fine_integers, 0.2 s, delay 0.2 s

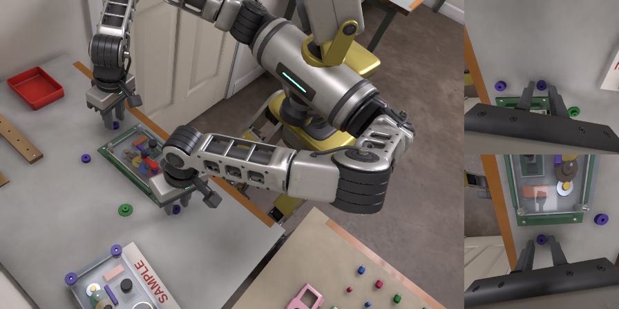R 436 -254 26, 1 0 -100, 95 32 0, 29. L 454 28 25, 0 0 -100, 100 -10 0, 29. Base. Camera 719 316 737, -51 -36 -78, -74 65 18
43636,-25373,2647,18253,25515,38,2940,45370,2813,2547,23254,21101,-29,2911,0,0,0

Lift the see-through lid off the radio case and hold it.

43927,-27424,7277,24170,20043,-50,2661,45203,1080,9464,26316,17108,-26,2911,-10,-8,-1
